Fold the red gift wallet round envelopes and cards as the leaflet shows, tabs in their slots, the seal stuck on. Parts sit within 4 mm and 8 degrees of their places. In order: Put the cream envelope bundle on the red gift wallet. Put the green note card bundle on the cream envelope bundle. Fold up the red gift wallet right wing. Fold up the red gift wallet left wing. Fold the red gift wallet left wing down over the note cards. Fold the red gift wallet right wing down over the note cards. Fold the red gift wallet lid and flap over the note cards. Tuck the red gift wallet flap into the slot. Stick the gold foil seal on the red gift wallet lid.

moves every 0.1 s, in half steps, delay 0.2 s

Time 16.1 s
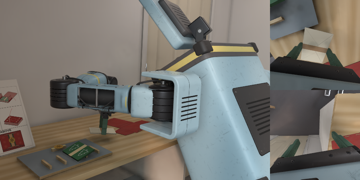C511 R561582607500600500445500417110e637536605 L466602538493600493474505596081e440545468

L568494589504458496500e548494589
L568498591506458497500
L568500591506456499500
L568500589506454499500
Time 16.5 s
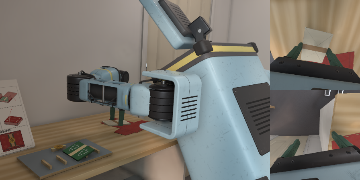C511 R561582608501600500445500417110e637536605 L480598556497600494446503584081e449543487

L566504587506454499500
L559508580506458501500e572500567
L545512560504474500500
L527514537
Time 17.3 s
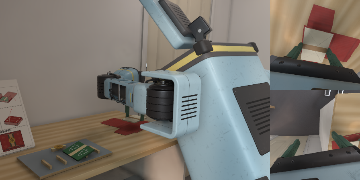C511 R561582608501600500445500417110e637536605 L500601582500600498416501555081e473546511

hold
L502520504
L501538508502500500500
L501542508
L501532506
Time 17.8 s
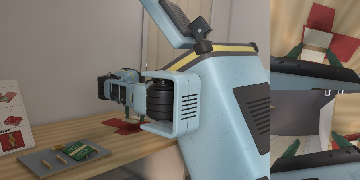C511 R561582608500600500445500417110e637536605 L500604583500600498416501555081e473546512

L502526502
L502520500
L500512500
L500506500500500500513
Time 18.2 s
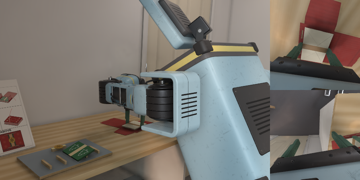C511 R561582608500600500445500417110e637536605 L501611584499600499416500555081e474551512

hold
hold
hold
hold
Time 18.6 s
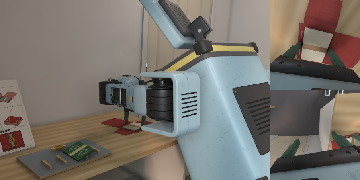C511 R561582608500600500445500417110e637536605 L501612584500600499416500555094e475552512

hold
L500472500
L498444496e492466499
L484434472502490500500e462460476
L469442443502478498500e434468452
L455462418504468498500
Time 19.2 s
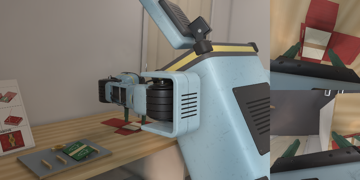C511 R561582608500600500445500417110e637536605 L501606584500600499416500555094e474548512

L451484405504462498500
L447498397504460496500
L445498396504460496500
L445496396504460498500e436498394
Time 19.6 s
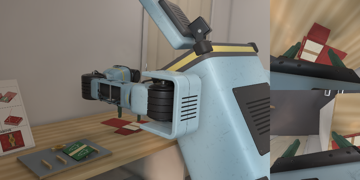C511 R561582608500600500445500417110e637536605 L492598568500600502407499536094e457544498

L445498396504460500500e448494395
L445498396504460500500e454498387
L445498396504460498500e463502382
L445498396504460498500e473500379
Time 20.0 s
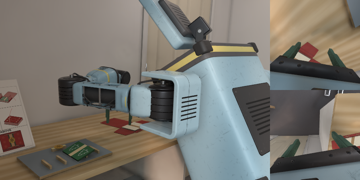C511 R561582608500600500445500417110e637536605 L480597546500600507400499507094e443545475

L445496396504460500500
L445496396504458500500
L445498396504460500500
L445498398504460502500
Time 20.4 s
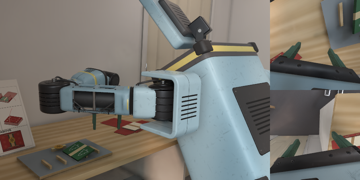C511 R561582608500600500445500417110e637536605 L468596524497599510403500477094e436545449

L445498398504460502500
L447496401504462502500
L451496405502464502500
L460498428502472502500
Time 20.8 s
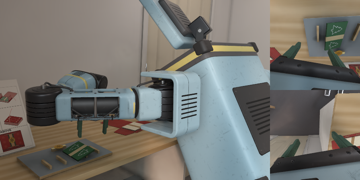C511 R561582608500600500445500417110e637536605 L456595501493599512414500448094e439545421

L474498453502482502500
L488500477
hold
hold
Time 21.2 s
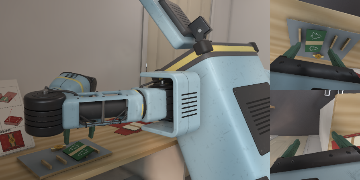C511 R561582608500600500445500417110e637536605 L448595486489599513427500432094e446544402

hold
hold
L498506504501498490494
L497514508504498480500
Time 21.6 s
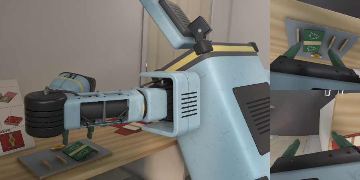C511 R561582608500600500445500417110e637536605 L447595485488599512427500431094e447544401

L497520508504500476500
L497520508504500474500
L497518508505500472500
L499518510504500474500
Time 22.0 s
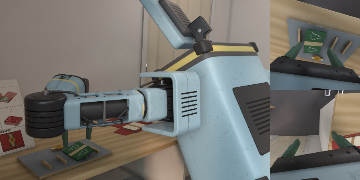C511 R561582608500600500445500417110e637536605 L447597486500599514428510431088e447544401

L499520508504500480500
L501524506503500488500
L503526506503500494500
L506526505
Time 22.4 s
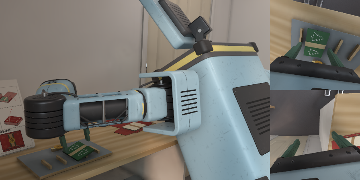C511 R561582608500600500445500417110e637536605 L447602488518597517432525431088e446545402

L504516502
hold
L502506500500500498480
hold
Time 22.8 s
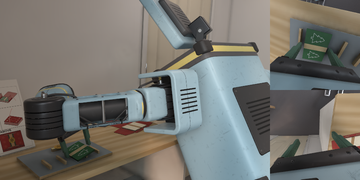C511 R561582608500600500445500417110e637536605 L447606489520596518432527431088e446546403

hold
L502502502
hold
hold
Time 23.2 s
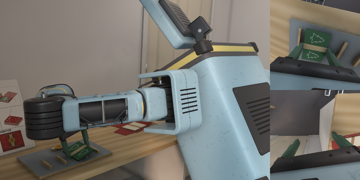C511 R561582608500600500445500417110e637536605 L447606489520596517433527431075e446547403

L502502502500500500490
hold
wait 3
L502476500
L505452507500504500500
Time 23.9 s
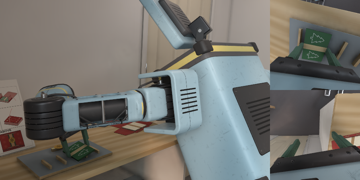C511 R561582608500600500445500417110e637536605 L447606489520596517433527431075e446547403

L519448534498514502500e481488534
L538462566498526504500e465490577
L548480587495536508500e458496605
L552494593495540508500e463502619
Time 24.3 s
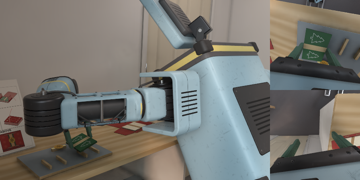C511 R561582607500600500445500417110e637536605 L450598493521597515428526436075e444545406

L553498595497540508500e472502624
L553498595497538508500e484500631
L553500595497538508500e494498630
L553500597499540508500e504498625
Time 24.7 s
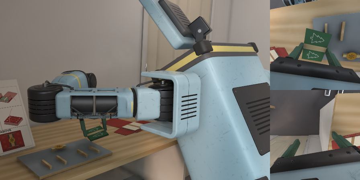C511 R561582608500600500445500417110e637536605 L462596514519598507411520460075e437545431

L553500595499540508500e515496622
L553500595499540508500e525494621
L553500597501538508500e533494616
L553498597501538508500
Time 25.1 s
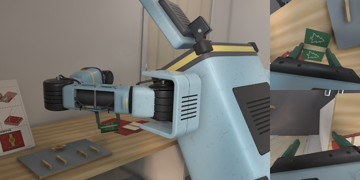C511 R561582608501600500445500417110e637536605 L474596534514599500402514488075e438544459

L553500597501542508500
L553502597503544510500
L551504597505546511500
L551504597505546509500e574492591
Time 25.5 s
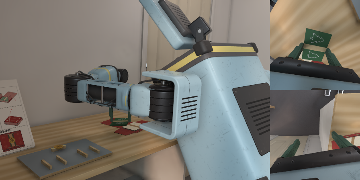C511 R561582608501600500445500417110e637536605 L485596555507600497402508519075e447543485

L549506595505542509500e577492579
L546510589505536509500e578498570
L534516565504520504500e563504552
L520518540
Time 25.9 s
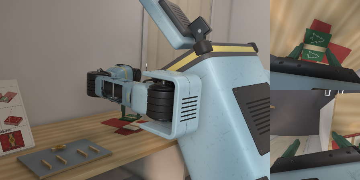C511 R561582608500600500445500417110e637536605 L497597576500600499413501549075e464542504

L508510519
hold
hold
hold
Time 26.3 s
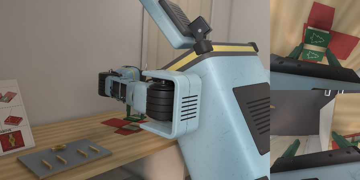C511 R561582608501600500445500417110e637536605 L501600584499600500416499554075e474543512

hold
L498518500
L498534502
L500538500502500502500
L500530500
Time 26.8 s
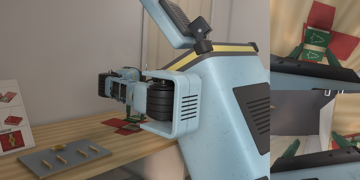C511 R561582608500600500445500417110e637536605 L501603584499600500416499554075e474544512

L500524500
L500518500
L500510500
L500504500500500500513
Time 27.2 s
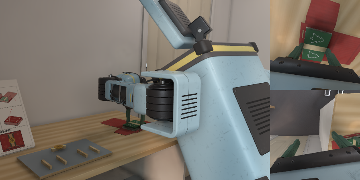C511 R561582608500600500445500417110e637536605 L501609584498600501416498554075e474548512

hold
hold
hold
hold
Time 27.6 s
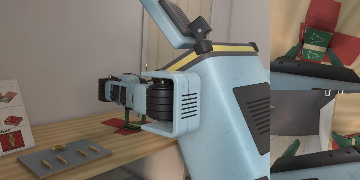C511 R561582608500600500445500417110e637536605 L501610584498600501416498554088e474549512

hold
R490506501500500500460 L500474500
R478512504500500500460 L498450498500498500460
R465516505500500500460 L491450487500480500460
R455520508500500500460 L484466474500458498460e472478481
R447524509500500500460 L479482466500444498460e466484477
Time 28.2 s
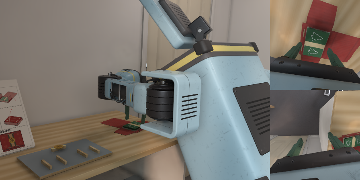C511 R558584608500600500445500417078e635537606 L501603583498600501415498552081e473546512

R443528509500500500460 L479494464500436498460e466494475
R443528509502500500460 L479500464500432498460e466500473
R443528511502500500472 L477502464500430498470
R441528509 L477502462500430500500
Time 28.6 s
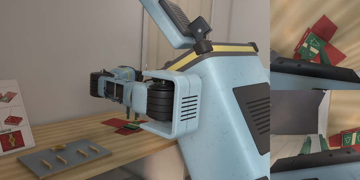C511 R546590610501600500445500417021e624538608 L496600576499600500401499511023e466543507

R441528509 L477502462500430500500
R443528509 L477504462500432498500
R445528509 L477504462500432498500e471498467
R453522508500498502500 L479502464500434498500
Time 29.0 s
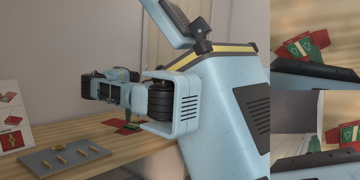C511 R533596612501600500445500417000e612540609 L491600568499600500408499460000e459544500

R463518507 L481502466500438500500
R473514506 L486502473500452500500
R484508503 L490502483500468500500
R492502501 L495500493500484500500
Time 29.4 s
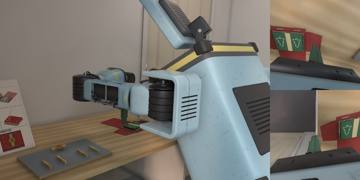C511 R524601614500600500445500416000e602543608 L487601560500600500437500422000e453544493

L500500498
hold
L500500500
hold
hold
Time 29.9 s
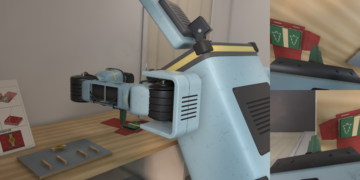C511 R522601614500600500445500416000e599543608 L486601559500600500445500416000e451545490

R498500498 L498500498
R494500497 L496500496 B500500498
R490500495500498500500 L493500493500498500500 B500499495
R485500493 L489500489500496500500 B500499493
R481500490500496500500 L487500485500496500500 B501498491
R475500486500494500500 L484500480500496498500 B501498489
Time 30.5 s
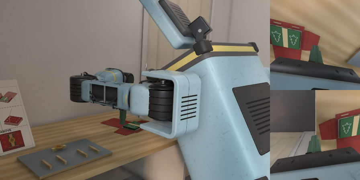C511 R522601614500600500445500416000e599543607 L486601559500600500445500416000e451545490

R469500485500494500500 L482500478500494500500 B501498487
R465500483500494500500 L478500476500494500500e482494472 B500497485
R464500479500494500500 L477500472500494500500e481492468 B500497483
R462500478500492500500 L475500470500492500500 B501497481
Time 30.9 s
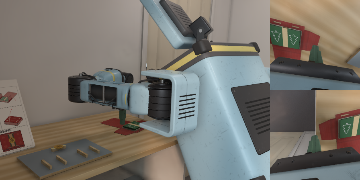C511 R522601614500600500445500416000e599544606 L486601559500600500446500416000e449545491

R456500478500492500500 L471500467500492500500 B501496480
R452502475500492500500 L469502465500492500500 B501496479
R452500473500492500500 L469500463500492500500 B501496478
R450500473500490500500 L469500463498490500500 B501496477
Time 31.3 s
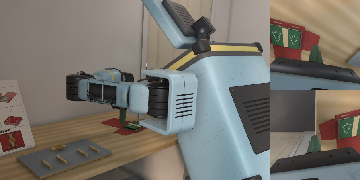C511 R522601614500600500445500416000e599544604 L486601559500600500445500416000e447544492

R448500473500490500500 L467500463498490500500 B501496477
R448500473500492500500 L467500461500490500500 B501496476
R448500471500492500500 L465500461500490500500 B501495476
R450500471502490500500 L467500461500492500500e478494452 B501495477
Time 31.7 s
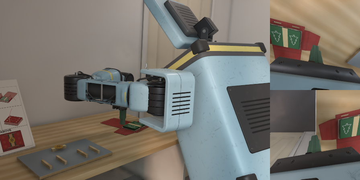C511 R522601614501600500445500416000e598544601 L486601559500600500445500416000e444545494

R452500473502490500500 L469500463500492500500 B501496477
R452500475500490500500 L469500463500490500500 B501496478
R452500475500492500500 L469500465500490500500 B501496478
R456500476500492500500 L471500467500492500500 B501497480
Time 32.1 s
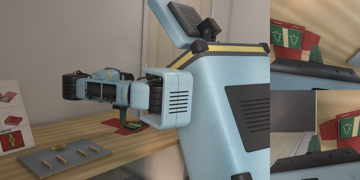C511 R523601614501600500445501416000e598544597 L486601559500600500445500416000e442544495

R460500478500492502500 L473500469498494500500 B501497481
R460500480500494502500 L475500472498494500500 B501497482
R465500483500494500500 L478500474500494500500 B501497484
R471500483500494500500 L482500478500494500500 B501497486
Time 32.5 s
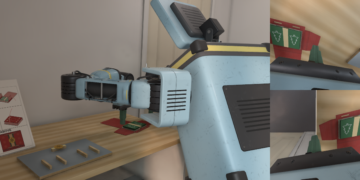C511 R522601614500600500445500416000e597544593 L486601559500600500445500416000e441544496

R475500486500496500500 L484500480500494500500 B501498488
R479500490500496500500 L485500485 B500498490
R483500492 L487500489500498500500 B500499492
R489500493 L493500491500498500500 B500499495
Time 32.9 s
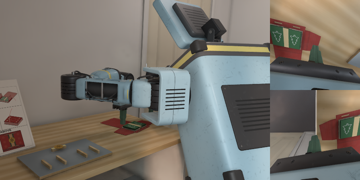C511 R523601614500600500445500417000e596544590 L486601559500600500445500416000e441545497

R492500495 L497500494 B500499497
hold
hold
R500500500500498500500
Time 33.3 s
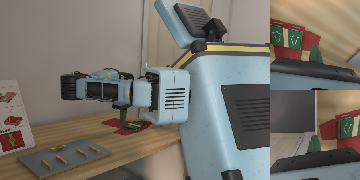C511 R523601614500600500445500417000e595544588 L486601559500600500445500417000e441545497

hold
hold
R496518500 L509516513
R490538497502498500500 L516532526
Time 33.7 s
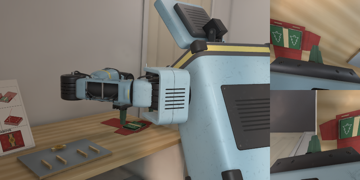C511 R523601614500600500445500416000e595544588 L486601559500600500445500417000e441545497

R491546493 L519542532
R493540491 L519542530
R497534494 L514540519
R498526498 L507532511
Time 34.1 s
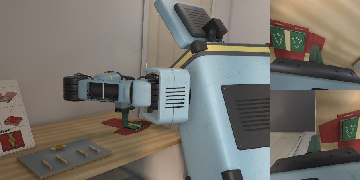C511 R521607613500600500446500416000e594548587 L489607563500600500445500417000e443547502

R500516500 L502520504
hold
R498508500498500500500
hold
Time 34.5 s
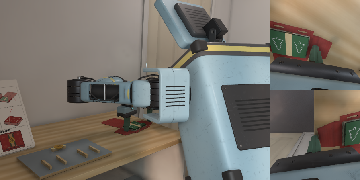C511 R521612613500600501446501416000e593550587 L491612566500600500445500417000e444550505

hold
R498506498 L502512502
R497502494
R493502491
R493500491
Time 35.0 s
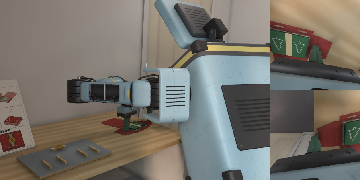C511 R521612613500600500446500416000e593550587 L491612566500600500445500417000e444550506

R495498493
R495494493
R495486493 L502514502
R493482493
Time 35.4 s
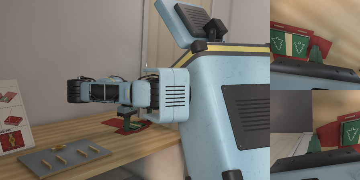C511 R520612611500600501446501416000e593550586 L491612566500600500445500417000e444550506

R493478491
R493476491
R491474487
R489476485
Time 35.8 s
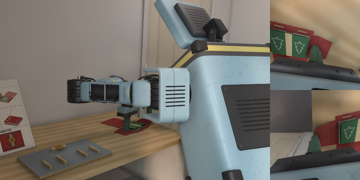C511 R520608611501600501445501416000e593548586 L491612566500600500445500417000e444550506

R488478483
R488480483
R488486483
R488496483
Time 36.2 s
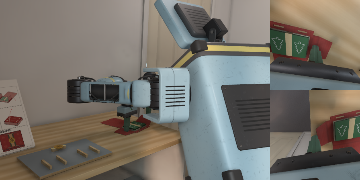C511 R519603609500600501446501416000e592546586 L491612566500600500445500417000e444550506

R491510487
R493524491
R494534495
R494528495
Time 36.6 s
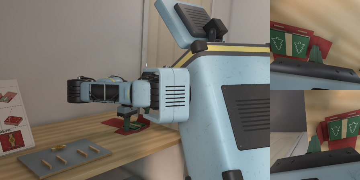C511 R517601606500600500446500416000e591545585 L491612566500600500445500417000e444550506

R493518491
R491508487
R489502485496500504500
R489502485491500505500
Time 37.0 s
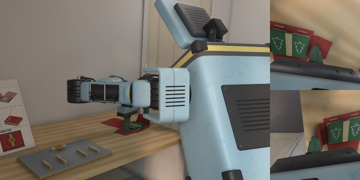C511 R515607604500600500446500416000e590548585 L491612566500600500445500417000e444550506

R493502493493500505500
hold
R498502502498500500500
hold
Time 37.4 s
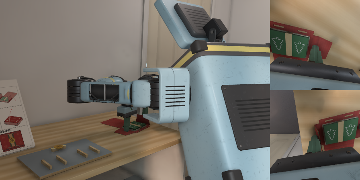C511 R514607601497600496446495416000e590548585 L491612566500600500445500417000e444550506

hold
hold
R500512502487500509500
R502522504476500516500
